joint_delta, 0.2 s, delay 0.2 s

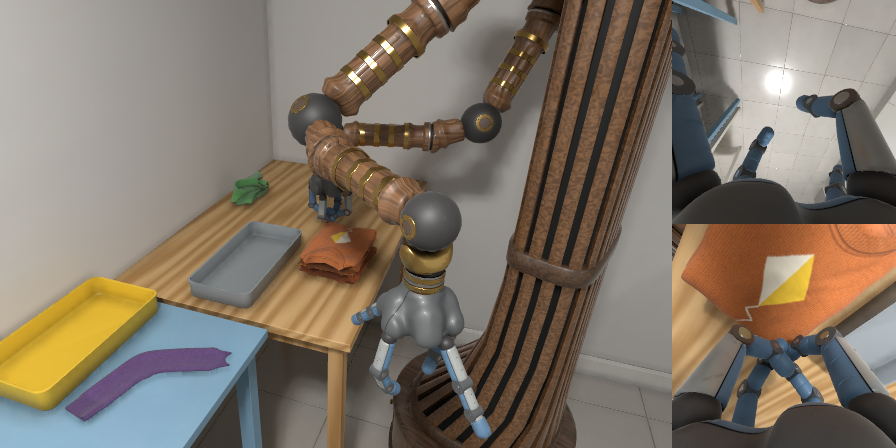R joints -73 26 42 70 -17 -90 15, 507 207 880, -1 0 -100, 94 33 -1, 0, tips 0 3 132, 0 4 153, -13 2 152, 5 -11 154. L joints 44 51 105 108 -48 -90 -83, -72 698 994, 0 0 -100, -27 -96 0, 54, tips 0 37 179, 146 0 157, 0 -37 178, -142 0 161. Torso joints 619. Base. Camera -337 1236 1580, 55 -69 -47, -78 -63 2

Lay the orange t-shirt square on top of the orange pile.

R514503495450497547504511t500482525i515493376m507511374r483506370 L500500500500500500500501t500500500i500500500m500500500r496500496 B500500500
